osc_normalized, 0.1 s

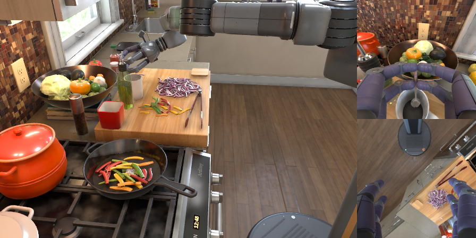R 451 26 418, 0 0 -100, 0 100 0, 151, tips 22 -87 176, 22 87 176, -22 87 176, -22 -87 176. L 803 469 211, 36 85 -39, 92 -39 0, 0, tips 22 10 155, 22 -7 155, -22 -12 156, -22 9 156. Camera -280 1010 687, 66 -52 -53, -62 -78 -1

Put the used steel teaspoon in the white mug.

[0.000, 0.000, 0.000, 0.000, 0.000, 0.000, -1.00, 0.000, 0.000, 0.000, 0.000, 0.000, 0.000, 0.000, 0.000, 0.000, 0.000, 0.000, 0.000, -0.003, 0.002, -0.040, 0.000, 0.000, 0.000, 1.00, 0.000, 0.000, 0.000, 0.000, 0.000, 0.000, 0.000, 0.000, 0.000, 0.000, 0.000, 0.000]
